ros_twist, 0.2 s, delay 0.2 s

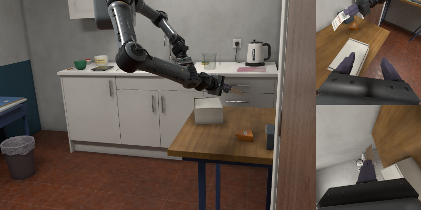R 532 -179 211, 71 64 -31, -23 -21 -95, 0. L 359 51 233, 15 -77 -63, -99 -14 -7, 76. Base. Camera 194 -1681 572, 0 96 -28, 100 -1 -5

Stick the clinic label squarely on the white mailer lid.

right_twist: {linear: {x: -0.072, y: 0.138, z: -0.023}, angular: {x: 0.00, y: -0.01, z: 0.72}}
right_gripper: {position: 0.000}
left_twist: {linear: {x: 0.000, y: 0.000, z: 0.000}, angular: {x: 0.00, y: 0.00, z: 0.00}}
left_gripper: {position: 0.076}
cmd_vel: {linear: {x: 0.000, y: 0.000}, angular: {z: 0.00}}
